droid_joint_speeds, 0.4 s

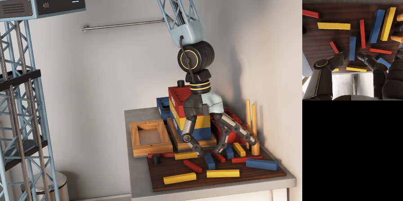R joints 17 73 3 89 -2 15 -35, 725 -164 61, 6 2 -100, 93 35 6, 26, tips 0 -26 176, 30 125 157, 0 24 178, -30 125 157. Torso joints 819. Base. Camera 1041 -1423 537, -35 91 -24, 94 33 -9

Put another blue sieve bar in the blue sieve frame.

[0.00, 0.10, 0.00, -0.06, -0.01, -0.06, -0.01, 0.83, 0.000, 0.000, 0.000, 0.000, 0.000, 0.000, 0.000, 0.000, 0.000, 0.000, 0.000, 0.000, 0.000, 0.000, 0.000, 0.000]
